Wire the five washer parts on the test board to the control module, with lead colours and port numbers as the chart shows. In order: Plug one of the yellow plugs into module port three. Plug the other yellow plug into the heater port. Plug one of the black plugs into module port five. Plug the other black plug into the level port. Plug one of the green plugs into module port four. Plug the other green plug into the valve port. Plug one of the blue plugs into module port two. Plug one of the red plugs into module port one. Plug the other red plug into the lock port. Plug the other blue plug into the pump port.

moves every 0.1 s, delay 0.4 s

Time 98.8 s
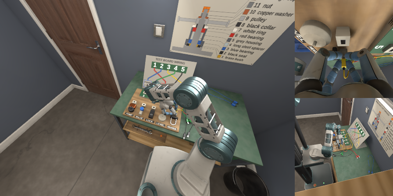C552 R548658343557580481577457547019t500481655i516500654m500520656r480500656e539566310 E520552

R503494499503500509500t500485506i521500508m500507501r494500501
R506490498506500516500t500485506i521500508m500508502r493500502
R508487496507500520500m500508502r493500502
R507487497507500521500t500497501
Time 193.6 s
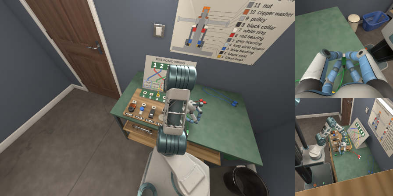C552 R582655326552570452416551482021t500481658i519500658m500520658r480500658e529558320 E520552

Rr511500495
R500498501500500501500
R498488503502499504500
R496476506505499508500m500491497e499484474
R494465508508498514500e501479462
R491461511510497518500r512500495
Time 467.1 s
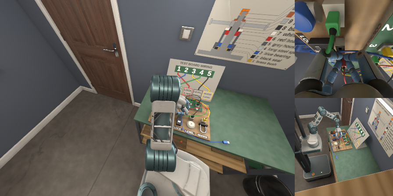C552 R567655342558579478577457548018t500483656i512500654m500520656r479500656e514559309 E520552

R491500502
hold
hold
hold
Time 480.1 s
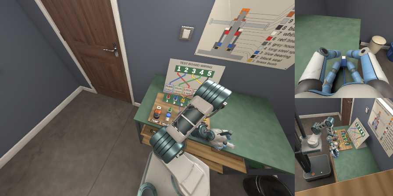C552 R627666293587549491458562433031t500475658i525500658m500525657r473500657e560570310 E520552

Rt500505498i493500497m500493497r507500497e485499486
R500499500t500503499
R500490500r506500498e483488482
R500481500i499500500e478478476
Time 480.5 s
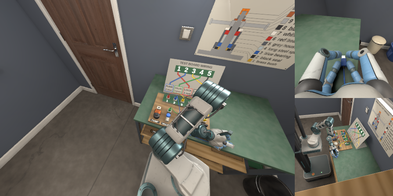C552 R627666293587549491458562433024t500480656i520500656m500523657r475500657e559570310 E520552

R499474499e479474479
R501475500e480476480
R500484501e486486488
Rt500496502i506500503m500499501r503500501e494495495
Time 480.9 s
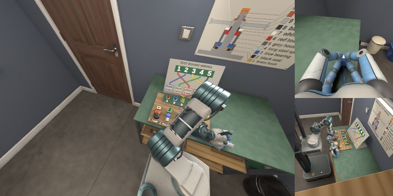C552 R627663293587549491459562433021t500483655i516500655m500522657r476500657e556568306 E520552

R501500501
Rr504500501
Rm500497500
Ri501500500r505500499
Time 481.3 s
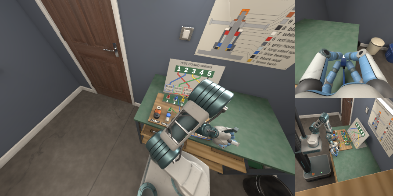C552 R627655293587549491458562433021t500483655i516500655m500522657r476500657e549559299 E520552

Rm500496499r505500498
Rm500495498
Rr505500497
Rr505500497
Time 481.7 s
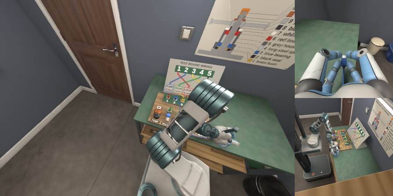C552 R627655293587549491458562433026t500479657i521500658m500524659r476500659e548559298 E520552

Rm500494498r506500497
Rm500494497r506500497
hold
R501497502501501500500m500493497r506500497
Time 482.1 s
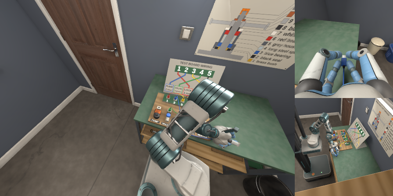C552 R627655293587549491458562433026t500479657i521500658m500524659r477500659e548559298 E520552

R503486511506503502500r507500497
R504474521512505505500m500493497e480473486
R503465530517507508500e475466483
R501463536519508509500e469474480
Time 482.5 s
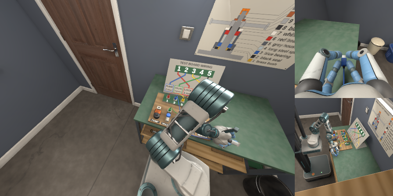C552 R627654293587549491458562434025t500479657i521500657m500523658r477500658e548558298 E520552

R491464539520509510500m500492497r508500497e465486477
R478468539520510510500e466494478
R467475537519510510500e471496481
R461482535518511511500m500492496
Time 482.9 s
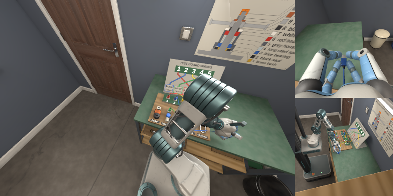C552 R628642305581559495446570454025t500479657i521500658m500523658r477500658e537548291 E520552

R458486533518512511500r509500496
R456487532518513511500
R454489531517513512500m500491496
R453491529516513512500
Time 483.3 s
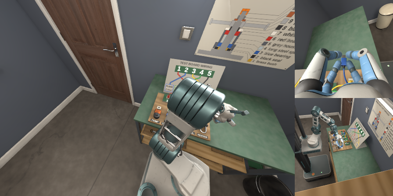C552 R618631319572569500432571479025t500479657i521500658m500523658r477500658e527545285 E520552

R452493525516514512500
R450495523515515513500r509500496
R448496520514515513500r510500496
R447498518514515514500m500490496
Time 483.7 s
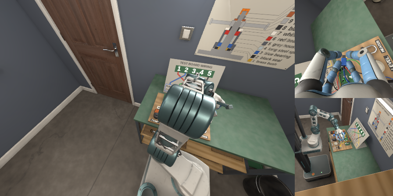C552 R598626333561579507421560511025t500479657i521500658m500523657r477500658e520545279 E520552

R446501514514515514500
R446503511513515514500
R445504509512516515500
R445505508511516515500
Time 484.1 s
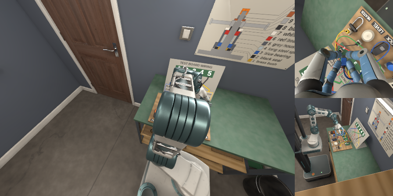C552 R576624342548587514417540540025t500479657i521500658m500523657r478500658e516544274 E520552

R445507507510516515500m500489496r511500496e491500489
R446510506510516516500
R450517505509516516500
R457525505508515515500
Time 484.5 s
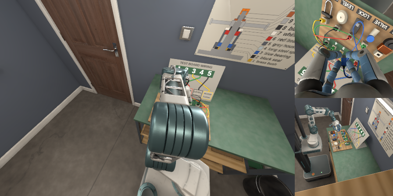C552 R552625347534592522424513563025t500479657i521500658m500523657r478500658e513544268 E520552

R469531504507512513500
R481534502505509510500
R491532502503505506500
R496527501m500488495r512500495
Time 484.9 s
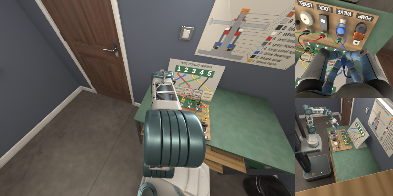C552 R529631350520594528441488580025t500479657i521500658m500522658r478500658e510544265 E520552

R498515500500500501500
hold
hold
hold
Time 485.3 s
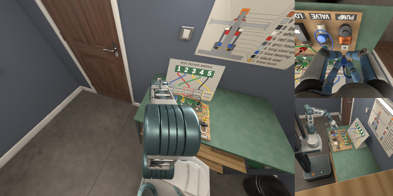C552 R521644351512594532453477585025t500479657i521500658m500522658r478500658e509545268 E520552

R500501500
hold
Rm500487495r513500494
hold
R501501500
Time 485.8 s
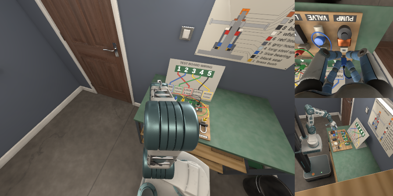C552 R521646351512594532453477585025t500479657i521500658m500522658r478500658e510545271 E520552

R501506500500501501500m500487494
R500511501
R500512500
R499511499500501500500
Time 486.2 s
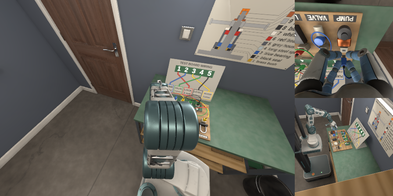C552 R521647351512594532452477585024t500479657i521500658m500522658r478500658e510545271 E520552

R500508499
R500505500r514500494
R500504499m500487493
R499504499r514500493
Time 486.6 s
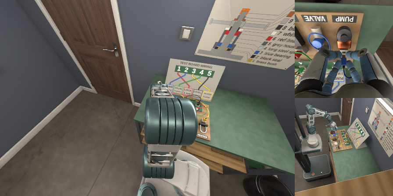C552 R521650351511594532453477585024t500479657i521500658m500522658r478500658e510545273 E520552

R499504499
R500504500
hold
R500502499
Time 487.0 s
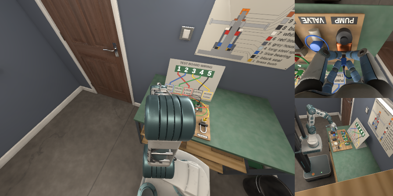C552 R521653351512594531454477586024t500479657i521500658m500522658r478500658e510546275 E520552

Rm500486494r514500494
hold
hold
R500501499497500501500
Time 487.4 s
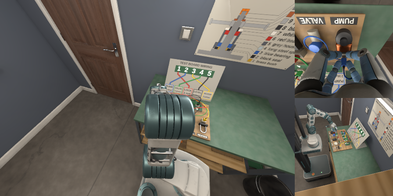C552 R521654351512594532454476586024t500479657i521500658m500522657r478500657e510546276 E520552

R500501499495500502500r515500494
R500501499495500502500
R500501498494500502500
R499502498494500502500
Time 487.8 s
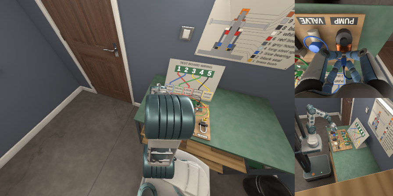C552 R521654351512594532454476586024t500479657i521500658m500522657r478500657e510546276 E520552

R500502498494500502500m500485494
R500502498495500502500r515500493
R500503498496499502500
Rm500485494
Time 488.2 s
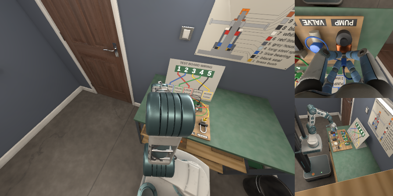C552 R521654351509596526455481587024t500479657i521500658m500522657r478500658e511546278 E520552

R500503499498500500500
hold
Rr516500493
hold
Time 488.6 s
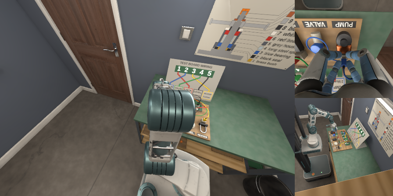C552 R521654350507598520455485588024t500479657i521500658m500522658r478500658e512546280 E520552

Rm500484493
Rt500505500i495500500m500491496r509500496
R500502498500500500500m500497499r503500499
Rt500505500i495500500m500498499r501500499
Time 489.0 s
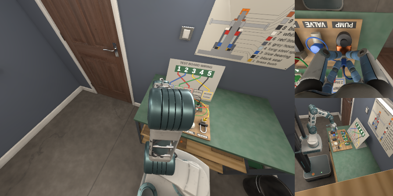C552 R521654350507598519455486588024t500479657i521500658m500522658r478500658e512546281 E520552

R500502498500500500500t500505500i495500500m500498500r501500500
R500502499501500500500t500505500i495500500m500498499
Rt500505500i495500500
Rt500505500i495500500m500498499r502500499
Rt500505500i495500500
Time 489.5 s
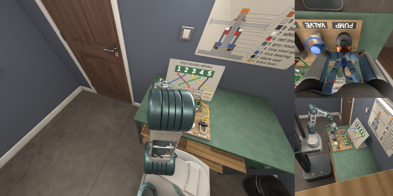C552 R521655350507598520455485588021t500484657i517500658m500523658r476500658e512546281 E520552

Rt500506499i494500499
Rt500507499i493500499
R500501500t500507499i492500499
R500502500t500508498i491500498
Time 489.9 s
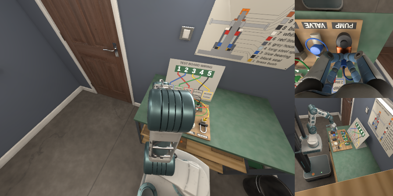C552 R521655350507598521455485588016t500489658i512500658m500524658r476500658e511546280 E520552

R500503500t500505498i493500497m500497499r503500499
Rt500511494i485500491m500488495r512500495
R500502500t500518489i474500483m500477489r523500489
Rt500525483i464500474m500467481r533500481
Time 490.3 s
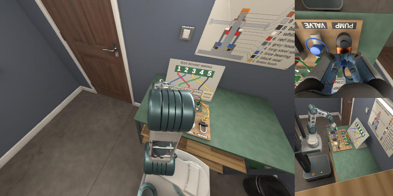C552 R521655350507598521455485588014t500491660i511500660m500524658r476500658e511546280 E520552

Rt500526483i463500473m500466480r533500480
Rt500525483i463500472r533500480
Rm500467480
R500501499
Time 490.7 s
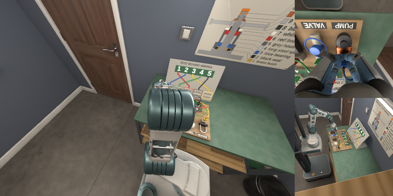C552 R521656350507598521455485588010t500493659i510500660m500522658r478500657e511546281 E520552

hold
Rt500524484i464500473m500468480r532500480
Rt500513490i475500482m500476486r524500486
R500500499t500493498i499500494m500494496r506500496
R500499499t500480499i516500498m500506500r494500500
R500498500t500481500i519500499m500508500r492500500
R501495504497500501500t500485501m500508500r492500500
R502493507494500502500t500493500
R503493508493501503500m500501500r499500500
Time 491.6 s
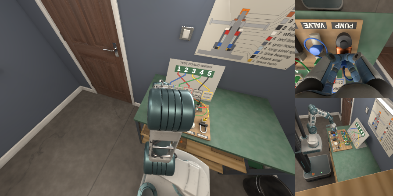C552 R521656350507598521455485588011t500492657i510500658m500522657r478500657e511546280 E520552

R504493507493501503500t500498500
R503492507493500503500
R503492508493500503500
R503493508493500502500
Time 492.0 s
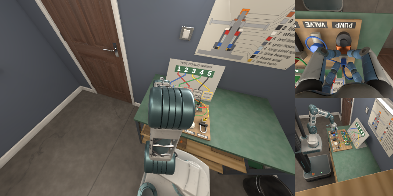C552 R521654351506598516455488588038t500473657i528500657m500530657r470500657e512547282 E520552

R503494507493500502500t500506500i494500500m500495500r505500500
R501496504496500502500t500512500i488500500m500488500r511500500
R501499501t500512500i488500500r511500500
R500501499t500512500i488500500m500488500r511500500
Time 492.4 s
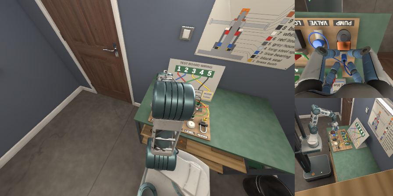C552 R522651354502600506456495590039t500471657i529500657m500529657r471500657e515548289 E520552

R500503500t500505500i494500500m500495500
R500505500t500504500i494500500m500495500
R500506500t500501500i499500500m500498500r502500500
R500507500t500504498i494500497m500493497r505500497
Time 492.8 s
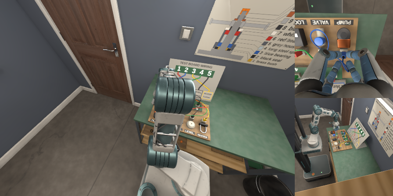C552 R522649355500600500456500590021t500481658i521500658m500521658r478500657e516548293 E520552

R500510500t500506498i492500496m500492496r507500497
R500511500t500506498m500492496
R500512500t500505498r506500497
R500513501
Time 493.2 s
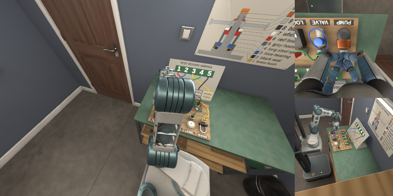C552 R522650355500600500456500590009t500487657i514500658m500515658r485500657e516549294 E520552

Rt500505498i492500496m500493497r506500497
R501506501t500506497i491500495m500493496r507500496
R501502501r508500496
R501499501t500499499i499500498m500500499r501500499
